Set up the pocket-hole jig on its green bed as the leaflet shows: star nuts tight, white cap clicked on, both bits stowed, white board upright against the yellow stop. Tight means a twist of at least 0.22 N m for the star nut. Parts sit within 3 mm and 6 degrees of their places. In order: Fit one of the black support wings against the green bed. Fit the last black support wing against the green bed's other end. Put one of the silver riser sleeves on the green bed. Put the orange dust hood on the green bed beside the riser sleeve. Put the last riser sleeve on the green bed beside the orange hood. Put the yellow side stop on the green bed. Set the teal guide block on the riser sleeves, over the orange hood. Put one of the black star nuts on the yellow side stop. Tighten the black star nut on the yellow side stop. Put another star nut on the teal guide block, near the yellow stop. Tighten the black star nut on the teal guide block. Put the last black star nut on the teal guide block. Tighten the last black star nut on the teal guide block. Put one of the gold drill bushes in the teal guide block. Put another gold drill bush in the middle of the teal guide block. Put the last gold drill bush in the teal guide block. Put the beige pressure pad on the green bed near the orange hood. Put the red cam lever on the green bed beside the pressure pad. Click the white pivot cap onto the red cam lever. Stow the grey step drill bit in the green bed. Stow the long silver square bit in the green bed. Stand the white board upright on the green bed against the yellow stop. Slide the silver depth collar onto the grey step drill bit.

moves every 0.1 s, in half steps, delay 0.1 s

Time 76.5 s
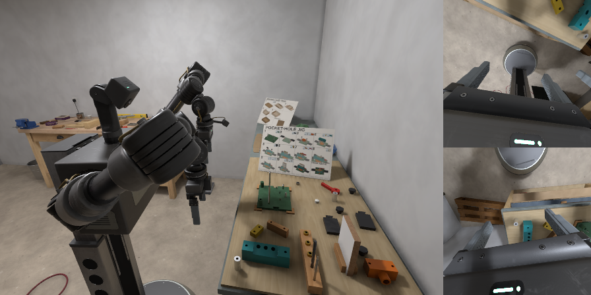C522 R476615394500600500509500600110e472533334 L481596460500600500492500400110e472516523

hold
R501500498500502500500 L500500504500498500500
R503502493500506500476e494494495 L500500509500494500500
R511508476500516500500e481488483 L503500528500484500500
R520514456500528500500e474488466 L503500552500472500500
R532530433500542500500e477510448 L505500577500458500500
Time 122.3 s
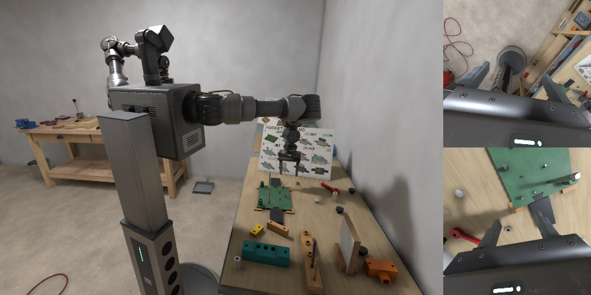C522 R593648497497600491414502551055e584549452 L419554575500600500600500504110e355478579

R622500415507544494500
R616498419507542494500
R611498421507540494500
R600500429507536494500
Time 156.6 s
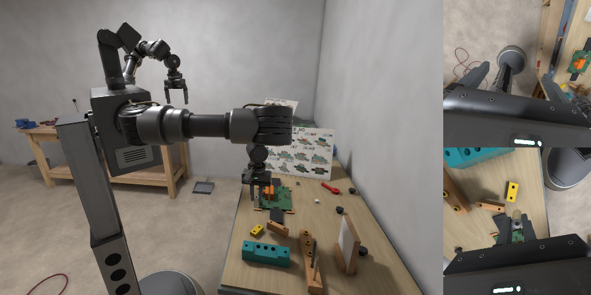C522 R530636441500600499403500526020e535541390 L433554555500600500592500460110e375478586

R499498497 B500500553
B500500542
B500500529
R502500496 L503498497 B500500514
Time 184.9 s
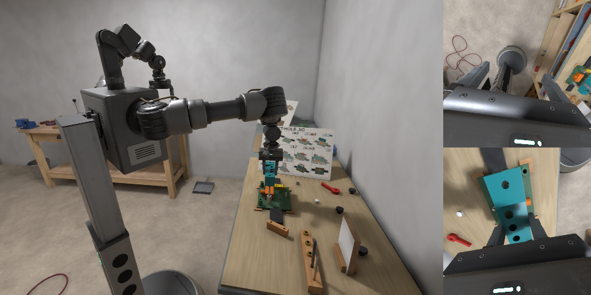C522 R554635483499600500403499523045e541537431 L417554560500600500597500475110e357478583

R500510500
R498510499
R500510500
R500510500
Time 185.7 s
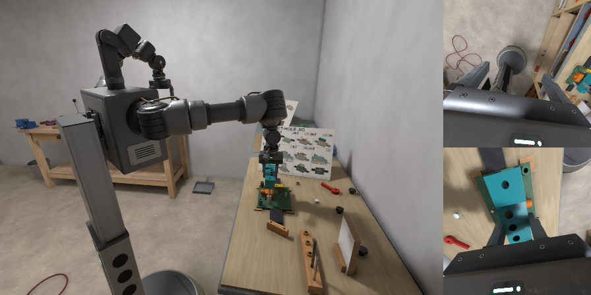C522 R554639483499600500403500523045e541540431 L417554560500600500597500475110e357478583

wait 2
R500504500
R500514500
R500528500
R498540499
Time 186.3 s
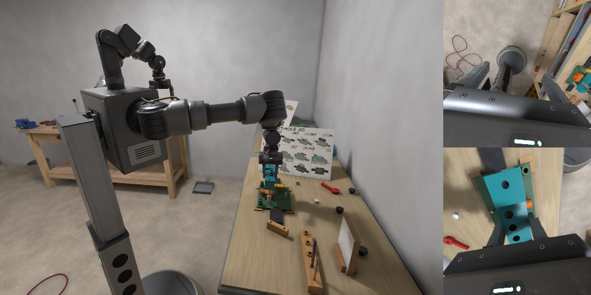C522 R554641483499600500403499523045e540542432 L417554560500600500597500475110e357478583

R498544499
R498540499
R500526500
R500514500
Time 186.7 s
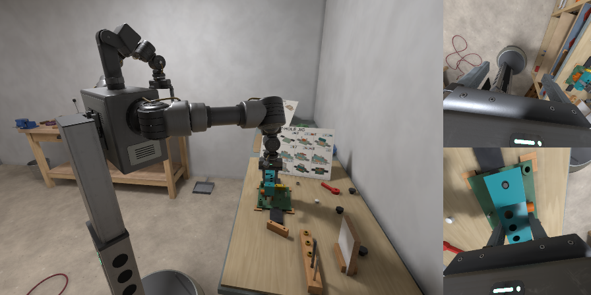C522 R554649483499600500403499523045e540547433 L417554560500600500597500475110e357478583

hold
R498500499
hold
hold
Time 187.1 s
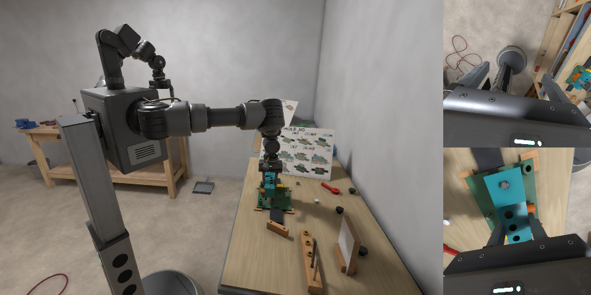C522 R554650483500600500403500523045e540548434 L417554560500600500597500475110e357478583

R498500499500500500514
hold
hold
hold
hold
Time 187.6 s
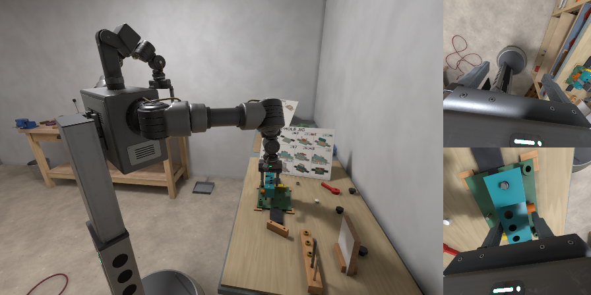C522 R554650483500600500403500523059e540548434 L417554560500600500597500475110e357478583

hold
R500496500
R500490500
R501470498
R503444493500502500500
R511424481500508500500
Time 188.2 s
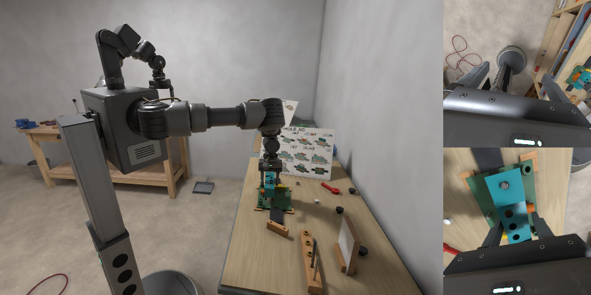C522 R555645483500600500403500523059e540545432 L417554560500600500597500475110e357478583

R520420461501514498500
R533432438499522497504
R540452422499528497500e505464426
R544466417499530497500
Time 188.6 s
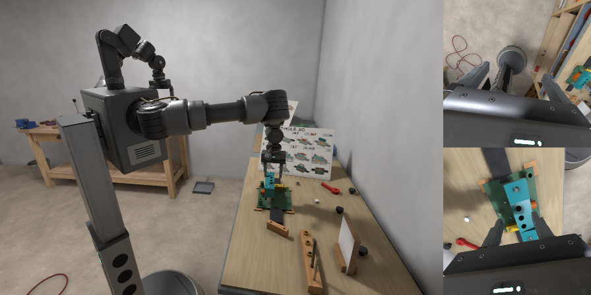C522 R559633475501600500406501533063e542537421 L417554560500600500597500475110e357478583

R540476422501528498500
R533480436501524498500
R524484452501518498500
R516490470499512497500
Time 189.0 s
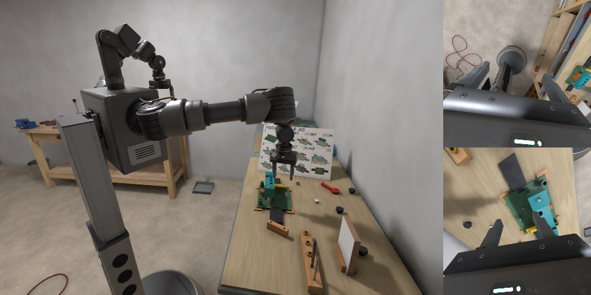C522 R566629461502600500413502549063e542535409 L417554560500600500597500475110e357478582

R508494482
R505498494
hold
R501500498
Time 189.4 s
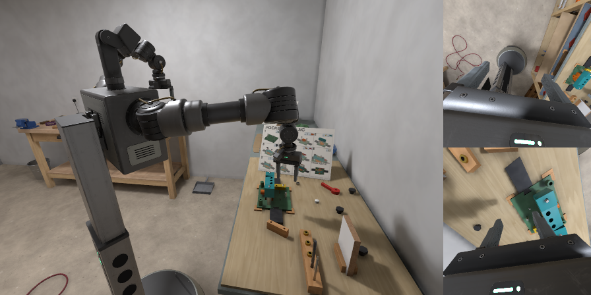C522 R568628458503600500415503552063e542534408 L417554560500600500597500475110e357478582

hold
hold
B501500501
B507500504
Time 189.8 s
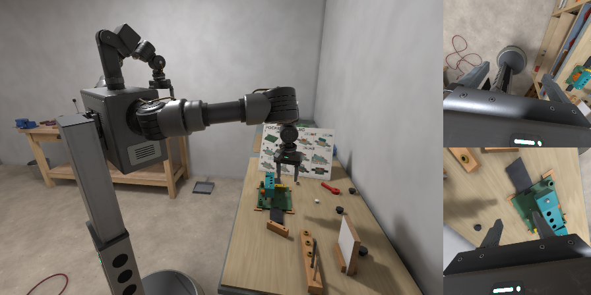C522 R568627458503600500415503552063e542534408 L417554560500600500597500475110e357478583

B518500510
B531500517
B543501524
R508506512 B553501530
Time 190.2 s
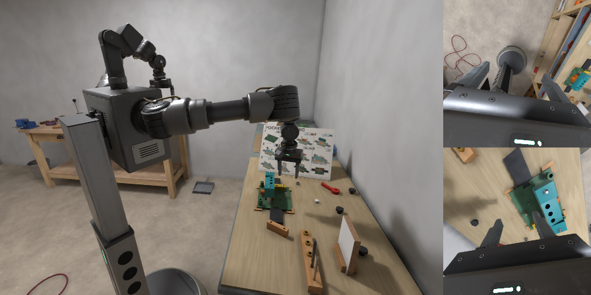C522 R573627468504600500413503549063e552534421 L419553565501600501598500478110e360478588

B561502534
B566502536
L497500501 B567502537
B565502535
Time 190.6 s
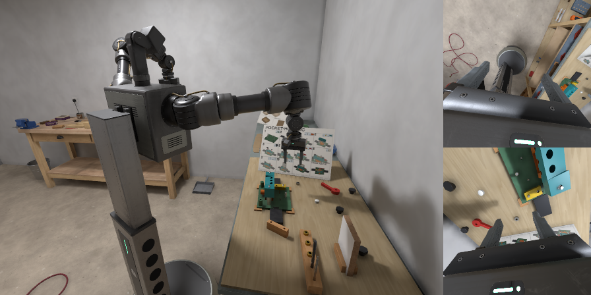C522 R590628505503600500409503541063e573534456 L427554586500600500599500488110e365478603

B560502533
B552502529
B544501523
B531501516
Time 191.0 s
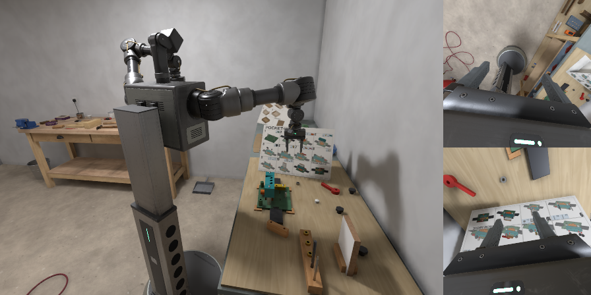C522 R602628540503600500405503532063e588534487 L432554606500600500600500497110e369478615

R497496492 B518501509
hold
hold
hold
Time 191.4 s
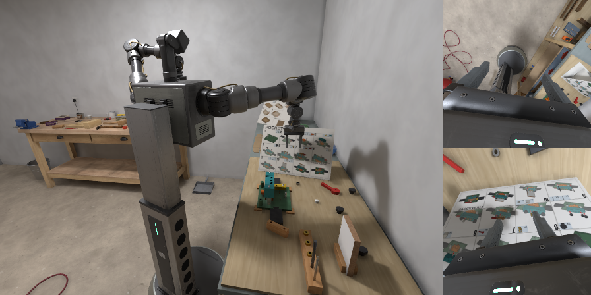C522 R604628549503600500405503530063e591534493 L433554611500600500600500500110e369478618

hold
hold
hold
hold
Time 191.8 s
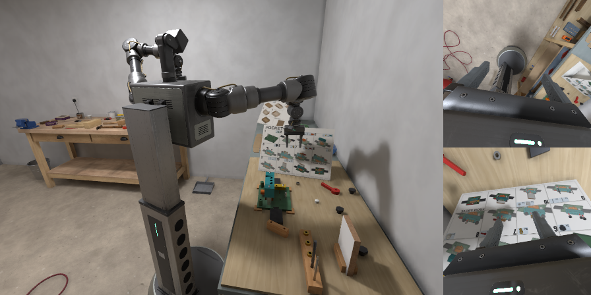C522 R604628549503600500405503530063e591534493 L433554611500600500600500500110e369478618

hold
hold
hold
hold
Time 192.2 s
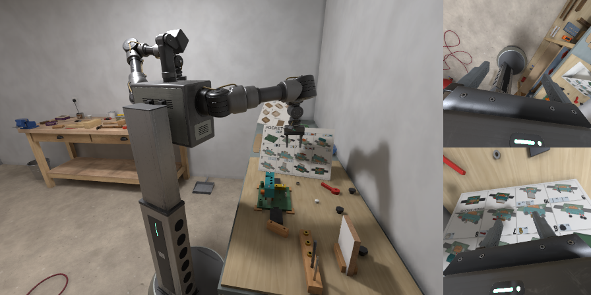C522 R604627548503600501405503530063e591534493 L432554610500600500600500500110e369478618

R503502497500502500500 B500500500
R509504491500504500500
R524510471501512498500
R539518452501520498500
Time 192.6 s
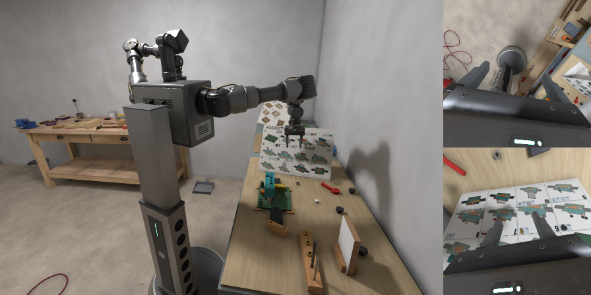C522 R605628547503600500405503531063e591535491 L433554611500600500600500500110e369478618

R562528427503530497500
R575534411504538495500
R590538398504544495500
R593540393504546495500e501522435
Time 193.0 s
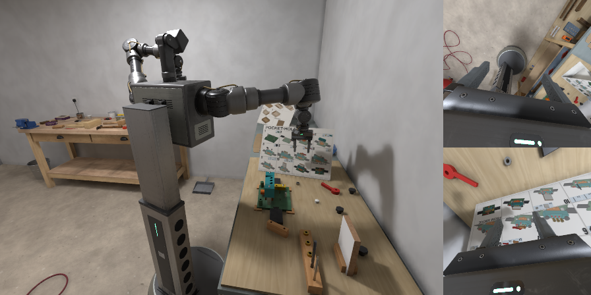C522 R619634531506600501416504554063e593540479 L433554610500600500600500500110e369478618

R593540393504546495500e499524445
R591542392505546494500e499526449
R593542393507546494500e497528459
R593540393507546494500
